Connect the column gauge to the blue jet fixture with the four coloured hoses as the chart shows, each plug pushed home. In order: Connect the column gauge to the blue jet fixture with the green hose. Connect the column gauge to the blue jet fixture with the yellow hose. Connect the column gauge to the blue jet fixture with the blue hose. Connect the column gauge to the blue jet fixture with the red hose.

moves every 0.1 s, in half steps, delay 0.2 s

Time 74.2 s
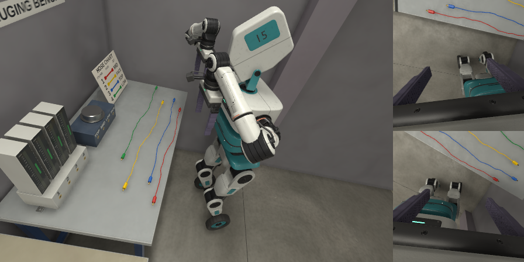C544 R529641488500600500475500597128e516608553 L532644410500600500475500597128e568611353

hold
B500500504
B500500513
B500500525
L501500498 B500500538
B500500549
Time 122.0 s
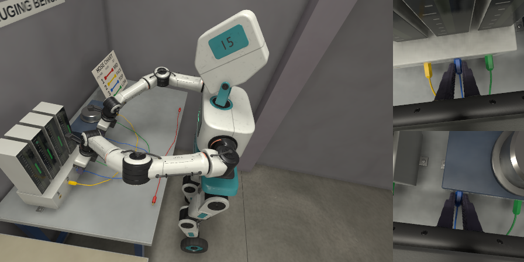C544 R407728446467594504509499600016e480649496 L402728391465594503509500600015e480640343

L501498498
L500498500
R500496500 L500498500
R508484503500502500500 L508486499498498499500
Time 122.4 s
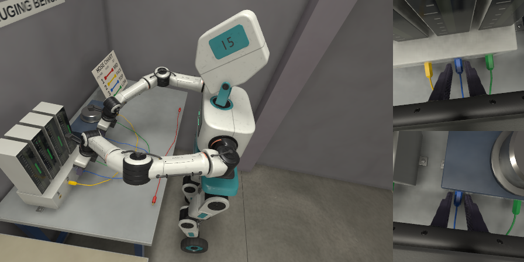C544 R407728447467594504509499600029e480649497 L402728391465594503509499600028e480640343

R520468510500506500500 L518470496500494500500
R535460527500512500500 L532460491500488500500
R550460543500520500500 L544458486500482500500
R562464560501526498500e520458563 L553464483500476500500e519458475
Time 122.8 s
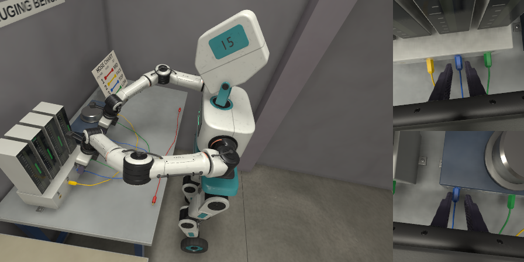C544 R411722449467594506514499599029e481645502 L406722390465594502504500600028e481636340

R572470570501530498500 L560472480500470497500e521458479
R576478575500532500500 L564478478500468497500
R576484578501534498500 L564484478500468497500
R576488578500534497500 L564490478500468500500
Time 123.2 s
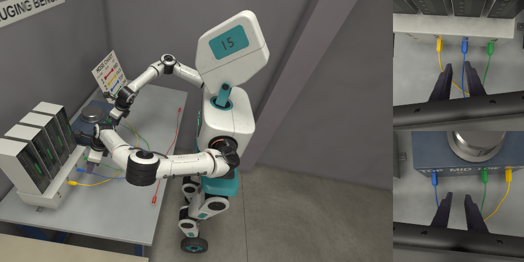C544 R424716462468594512532499595029e485638513 L417716387466594496486499599028e485629336

R576490578500534497500 L564492478500466500500
R578492579501534498500 L564492478500466497500
R578494579501536498500 L564494478500466497500
R578498579501536498500 L564498478500466497500
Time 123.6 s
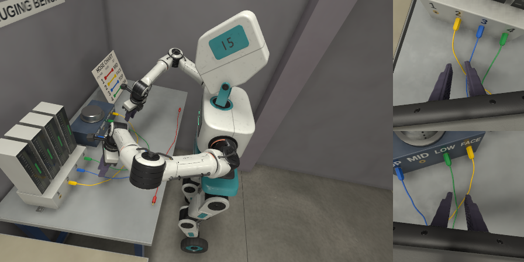C544 R440713479471594519555499584029e493635529 L431714382467594487461499592028e489624331

R578498579501534498500e553496556 L564498478498468499500e512482491
R576498578501534498500e559498555 L564500478500468500500e513482493
R578500579501536498500e561506552 L564500478500466500500
R578502579501536498500 L564502478500466497500
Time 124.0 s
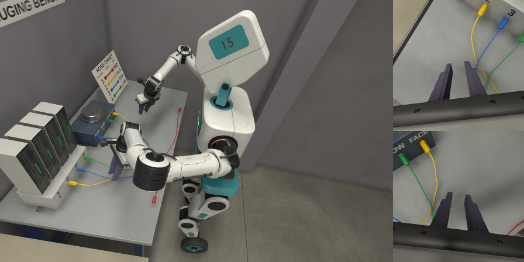C544 R459712498478594527576500564029e508634545 L447713376472594479437499578028e493619327

R576500578501534498500 L564502478500466497500
R578502579501534498500 L566502480500466497500
R578504579501536498500 L565504481500468500500
R576506578501536498500 L565506481500468500500
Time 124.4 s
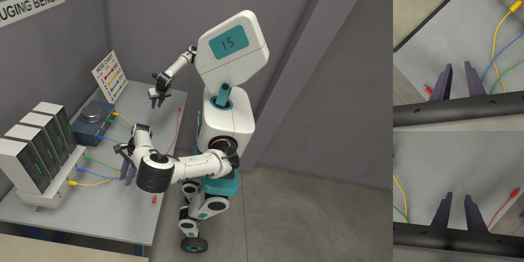C544 R474712513484594531589500545029e521637554 L460713372479594473421499562028e495618326

R577506577501534498500 L566508480500466497500
R577510577501534498500 L564510478500466497500e508498493
R577514577501534498500 L563514480500468500500e506502492
R573516573501532498500 L561518483500468500500e501524483
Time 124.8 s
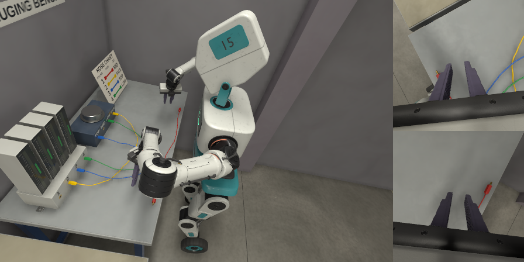C544 R493714532494594534599500517029e548647564 L476715367487594469407500537028e497618322

R566520565500530500500 L558522484498470499500e497534480
R554526554503524500500 L547526485500476497500e497526490
R543530543503518500500 L536530489501482498500e496522495
R527530528501512498500 L522532494500488500500e492530494
